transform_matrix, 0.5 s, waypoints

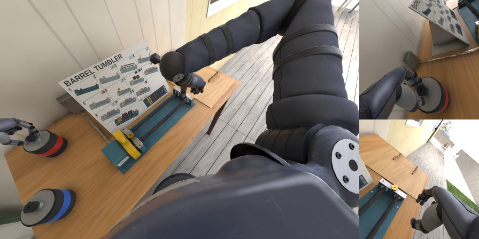R 427 -226 1016, 0 0 -100, 38 -92 0, 42, tips 15 18 124, 23 75 125, 6 75 125, -10 40 66, -22 39 60. L 542 432 960, 1 1 -100, -82 58 0, 20, tips 14 -26 124, 24 -63 126, 6 -59 125, -10 -40 58, -21 -39 53. Base. Camera 113 -29 1407, 47 -22 -85, -43 -90 0
right matrix: 0.924 0.382 -0.005 0.427 0.382 -0.924 0.002 -0.226 -0.004 -0.003 -1.000 1.016; gripper: 0.042; thumb: 0.015 0.018 0.124; index: 0.023 0.075 0.125; middle: 0.006 0.075 0.125; ring: -0.010 0.040 0.066; little: -0.022 0.039 0.060
left matrix: -0.578 -0.816 0.009 0.542 -0.816 0.578 0.011 0.432 -0.014 -0.001 -1.000 0.960; gripper: 0.020; thumb: 0.014 -0.026 0.124; index: 0.024 -0.063 0.126; middle: 0.006 -0.059 0.125; ring: -0.010 -0.040 0.058; little: -0.021 -0.039 0.053
base: 0.000 0.000 0.000

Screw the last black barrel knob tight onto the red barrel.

right matrix: 0.924 0.382 -0.004 0.427 0.382 -0.924 0.002 -0.226 -0.003 -0.003 -1.000 1.016; thumb: 0.015 0.019 0.124; index: 0.023 0.076 0.126; ring: -0.010 0.040 0.065; little: -0.021 0.039 0.059
left matrix: -0.998 0.067 0.002 0.539 0.067 0.998 0.006 0.431 -0.002 0.006 -1.000 0.960; gripper: 0.005; thumb: 0.017 -0.043 0.120; index: 0.022 -0.050 0.122; middle: 0.006 -0.052 0.121; ring: -0.010 -0.043 0.056; little: -0.021 -0.041 0.051
